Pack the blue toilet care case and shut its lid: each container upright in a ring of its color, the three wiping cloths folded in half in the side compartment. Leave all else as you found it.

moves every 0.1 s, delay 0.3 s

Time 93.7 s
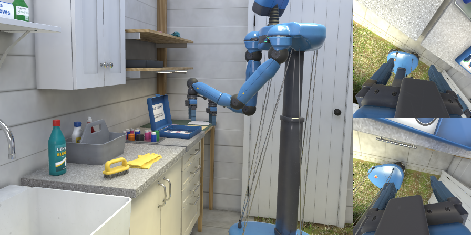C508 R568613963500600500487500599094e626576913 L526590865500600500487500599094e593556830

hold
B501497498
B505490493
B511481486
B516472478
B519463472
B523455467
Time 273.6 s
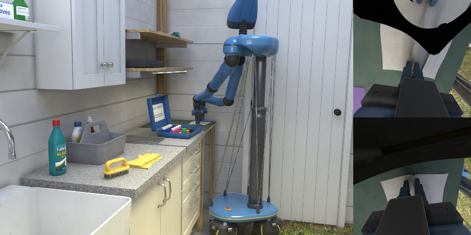C508 R561635999500600501596500471017e614579999 L550634999505599517595500470010e574546999

hold
R500503500500500500497
hold
R499503501500500500497 L500504499
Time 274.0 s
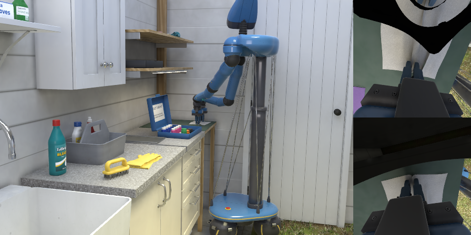C508 R561635999500600500596500471012e614579999 L550634999505598517595500470010e574546999

R499504501
hold
hold
R499503501
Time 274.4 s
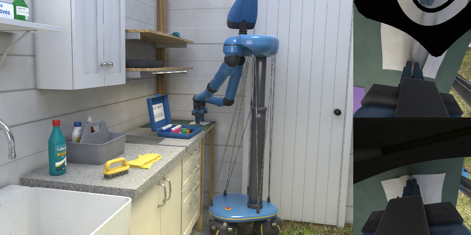C508 R562635999500600501596500470003e614579999 L550634999505598517595501470009e574546999

hold
hold
R498503501500500500497 L499504499499500500496
hold
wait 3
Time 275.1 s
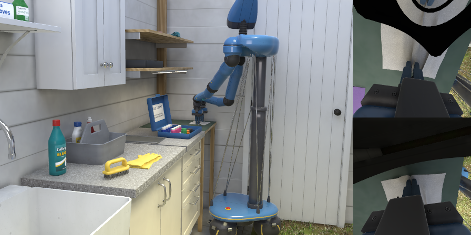C508 R562635999501600501595500470003e614579999 L550634999505599516595500470010e574545999

L499503499
R498499501 L499500500500500500497
R498495501 L498496500
R498490500 L498490500
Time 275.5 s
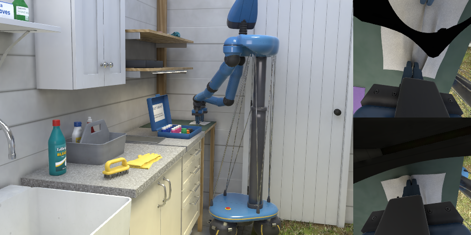C508 R562635999501600501595500470002e614579999 L550634999505599516595500470007e574546999

R499486500500500501500 L498486499500500501500
R499482499500500502500 L499483498500500502497
R499480499 L499480498
R498479498501500502500 L498478497501500502500
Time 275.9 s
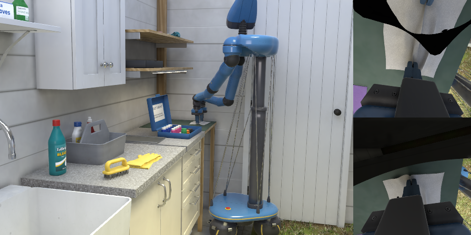C508 R560632999500600501596500470002e614579999 L549632999505599516595500470003e575550999

R497478498501500503500 L497477497501500503500
R497477497501500504500 L497478497501500504500
R497477497501500504500 L497478497501500505500
R497480496501500504500 L497480496501500505500
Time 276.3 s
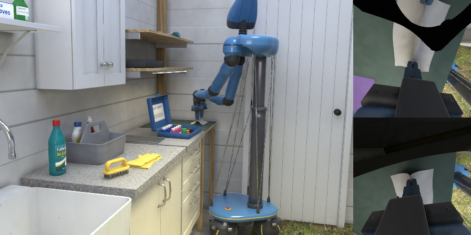C508 R560622999496600502595505470002e615579999 L548621999501598518595504470002e577555999

R498483497501500504500 L498484496500500504500
R498487497501500504500 L498487497500500503500
R498490498501500503500 L498491497500500503500
R499495499 L499495499
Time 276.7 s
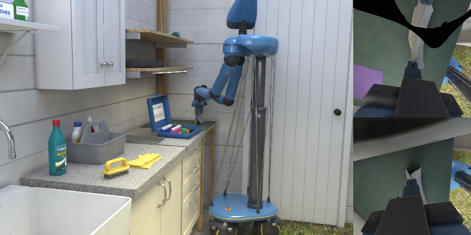C508 R558613999489599503595511471002e615579999 L546612999494598519595511470002e579558999

L500498500500500501500
hold
hold
hold
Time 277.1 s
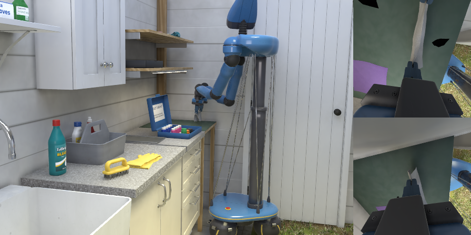C508 R558610999487599504595514471002e616579999 L546610999492598520594514470002e580559999

hold
hold
hold
hold
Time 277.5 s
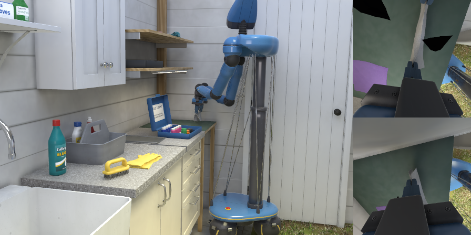C508 R558610999487599504595514471002e616579999 L546610999492598520594514470002e580559999

hold
hold
hold
hold
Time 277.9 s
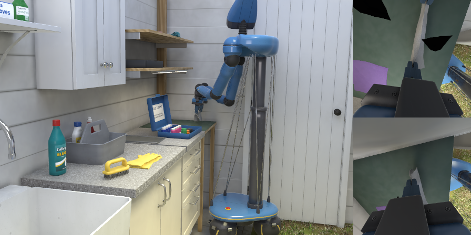C508 R558610999487599504595514471002e616579999 L546610999492598520594514470002e580559999

hold
hold
hold
hold
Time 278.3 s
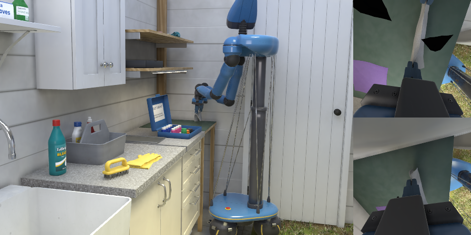C508 R558610999487599504595514471002e616579999 L546610999492598520594514470002e580559999

hold
hold
hold
hold
